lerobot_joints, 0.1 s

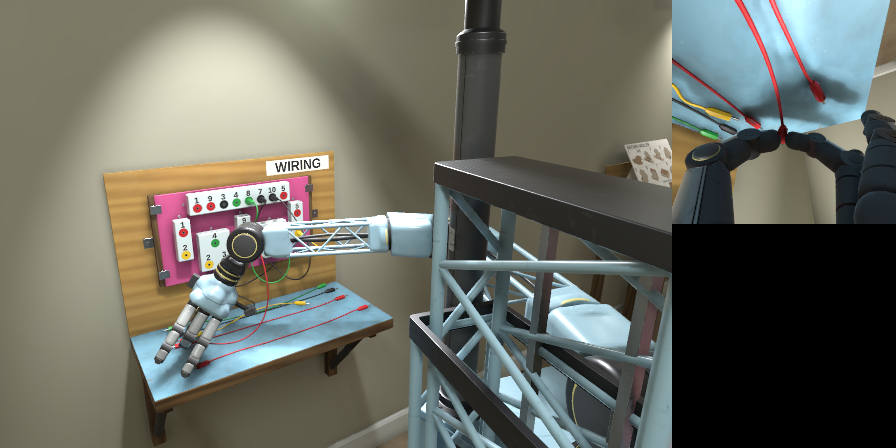R joints -79 84 88 85 -77 54 -95, -481 680 785, -56 5 -83, -22 -97 8, 5, tips 0 -16 158, 30 106 171, 0 12 160, -30 104 171. Torso joints 337. Base. Camera -418 -308 1342, 28 91 -29, 95 -30 -1
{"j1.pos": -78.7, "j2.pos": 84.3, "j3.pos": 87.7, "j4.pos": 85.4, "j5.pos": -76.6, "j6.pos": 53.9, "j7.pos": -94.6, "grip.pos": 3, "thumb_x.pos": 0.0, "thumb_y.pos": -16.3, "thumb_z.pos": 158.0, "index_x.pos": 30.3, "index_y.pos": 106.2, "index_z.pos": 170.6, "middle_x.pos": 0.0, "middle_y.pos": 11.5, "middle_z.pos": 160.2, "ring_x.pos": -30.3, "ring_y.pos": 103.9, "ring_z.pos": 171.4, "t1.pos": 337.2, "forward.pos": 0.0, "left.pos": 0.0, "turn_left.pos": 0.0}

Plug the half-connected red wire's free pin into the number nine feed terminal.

{"j1.pos": -78.7, "j2.pos": 84.0, "j3.pos": 87.7, "j4.pos": 85.5, "j5.pos": -76.5, "j6.pos": 53.9, "j7.pos": -94.2, "grip.pos": 0, "thumb_x.pos": 0.0, "thumb_y.pos": -8.9, "thumb_z.pos": 153.9, "index_x.pos": 30.3, "index_y.pos": 98.7, "index_z.pos": 174.5, "middle_x.pos": 0.0, "middle_y.pos": 0.0, "middle_z.pos": 154.1, "ring_x.pos": -30.3, "ring_y.pos": 96.5, "ring_z.pos": 175.5, "t1.pos": 337.3, "forward.pos": 0.0, "left.pos": 0.0, "turn_left.pos": 0.0}
